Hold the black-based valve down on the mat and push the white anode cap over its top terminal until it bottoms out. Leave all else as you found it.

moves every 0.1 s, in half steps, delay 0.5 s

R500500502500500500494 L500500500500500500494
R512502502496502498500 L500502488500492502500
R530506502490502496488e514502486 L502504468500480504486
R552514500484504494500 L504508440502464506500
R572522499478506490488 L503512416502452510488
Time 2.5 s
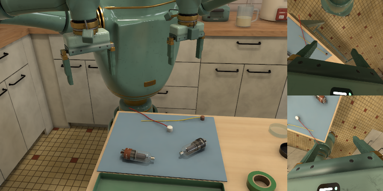C528 R461571411500600501412500452106e392523428 L535579461500600500588499548110e600516490

R582526499476508488500 L503514402502444510500
R584528501474508488488 L503516396502442512488
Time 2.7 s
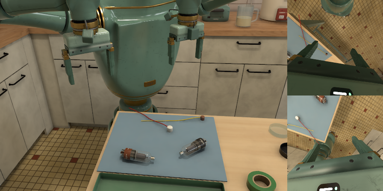C528 R463571411501600499412500453093e392523428 L535579459500600501586500552093e600517490

R582530501474508488500 L503518396502442512500
R580534501476508488488 L503520394500440510489
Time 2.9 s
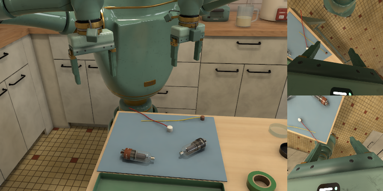C528 R467573411502600494411499454092e395522426 L535580454498600501580501560092e599517489

R580536499476506488500 L503522394500440510500
R578538501476506488500 L503526396500440510500
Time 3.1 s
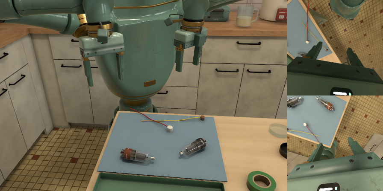C528 R475576411505599486410498456080e401520422 L535581444494600502567503575080e597519486

R576542501476506488500 L503530400500442512500
R572546501476508488500 L503532404500442512500
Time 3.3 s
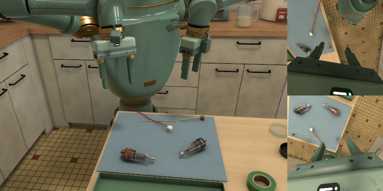C528 R484579411508597477409497459068e408518419 L536583433490599502550504587068e593521482

R570550501476508488500 L503536408500440512500
R566552501476506488500 L503542416500440510500
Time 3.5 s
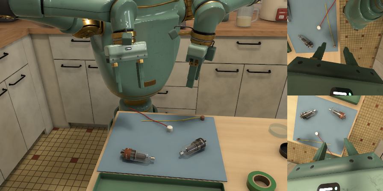C528 R492583411510594468408497462056e417516416 L536586422487599500530504595057e589523478

R556552502476506488500 L501546432500444508500
R544552502478506490500 L502544446500450508500
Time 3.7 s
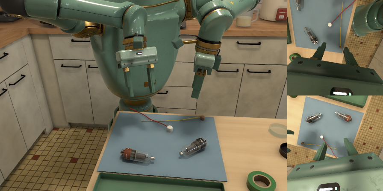C528 R502588411513590458406497465056e427516413 L537590409482598497504504600057e584527474

R530544502482504492500 L502538464500460506500
R518534500486502494500 L500530478500472506500
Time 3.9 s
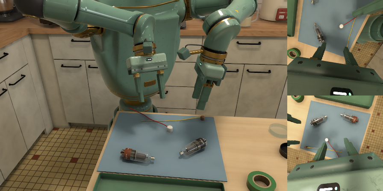C528 R507592411514587453405498468056e438517411 L537593402480598495488503599057e579531471

R508520500490502496500 L498518490498484504500
R502508502 L498508496498492500500
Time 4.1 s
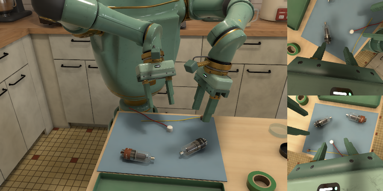C528 R513598411516582445405499470056e449519410 L538598395478597491468501595057e573536468

L500500500
hold
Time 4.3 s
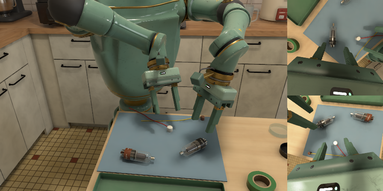C528 R516603411517578440404499472056e456522410 L538602390477597489454500589057e570540466

hold
hold
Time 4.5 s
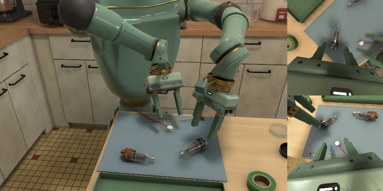C528 R517606411518575437404500472056e459524410 L538604389477596487449499586057e569542466

R498508494500500498497e488516492 L496514500500500502497
R494518488502500498487e480532488 L494528500500498502490
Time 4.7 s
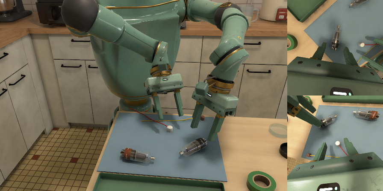C528 R518606411518575436404500473056e460525410 L538604389477596486447500585057e569541466

R494528486e478550484 L492538500
R498530490500500500494e484556486 L496538500500498500496
R500528496e492546490 L498536502
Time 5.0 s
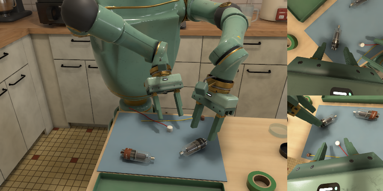C528 R518606411518575436404499472056e460525410 L538604389477596486447500585057e569541466

R500520500 L500526500
R498514502 L498520502
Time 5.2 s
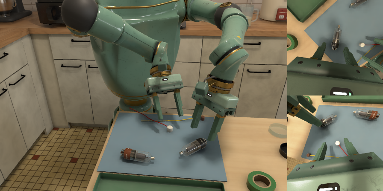C528 R517607410518575436404500472044e458528409 L537606389477596486447499585047e569543466

R500510502e494518496 L498512500
Re492518496 L500506502
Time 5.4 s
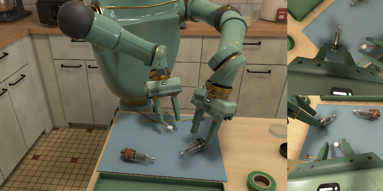C528 R517611409518575437404500473037e456534407 L537612389477596486446499584043e568546465

L500502502
hold
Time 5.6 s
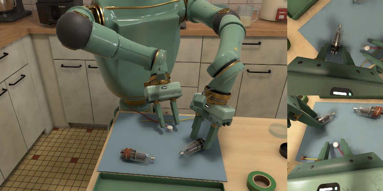C528 R517613408518575437404500473037e456536407 L537614389477596486446499584043e568548465

R500500500500500500463 L500498500498500500460
L500498500498500500460
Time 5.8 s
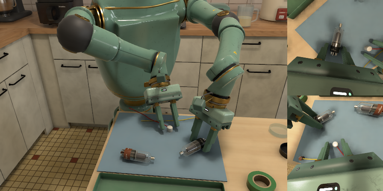C528 R517614409518575437404500472037e456538406 L536616389476596486446499584043e567549465

R498498500 L500498502500500500460
hold
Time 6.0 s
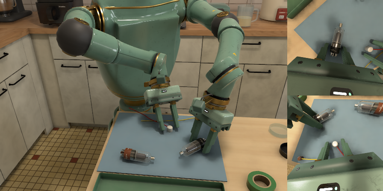C528 R517615409518575437404500472037e455539406 L536616389477596486446499584043e568549465

hold
hold
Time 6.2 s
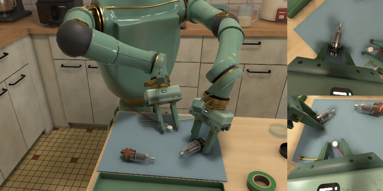C528 R517615409518575437404500472037e455539406 L537616389477596486446499584043e568549465

hold
hold
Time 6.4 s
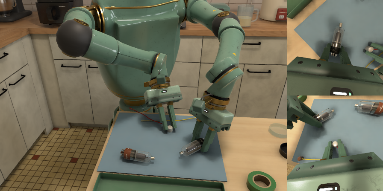C528 R517615409518575437404500472017e455539406 L537616389477596485446500584029e568549465

hold
R500498502
hold
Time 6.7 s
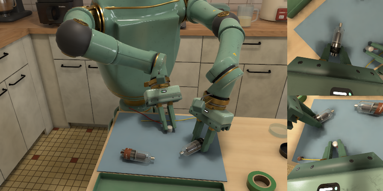C528 R517615409518575437404500473017e455539406 L537616389477596486446500584029e568548465

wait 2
R488488504506504496500
R476478502516510494500
R470472496526516490500
R470470488534522488500
R474472478542526486500
R482476468546528484500
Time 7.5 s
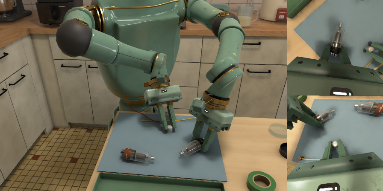C528 R516614409518576438404502473017e454539406 L537616389476596486446499584029e568549465

R488482464548528482500
R494488462548528482500
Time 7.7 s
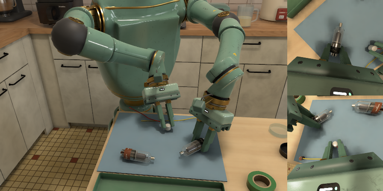C528 R514612409518579442403505477017e447537406 L537616389477596486446500584029e568548465

R498492460546530482500
R500494458546530482500
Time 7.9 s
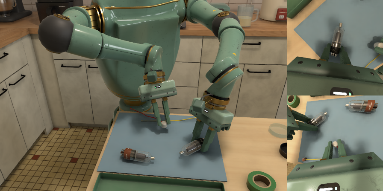C528 R511609407517585451402512487017e438535406 L537616389477596486446500584029e568548465

R502496458548530482500
R506500456548530480500
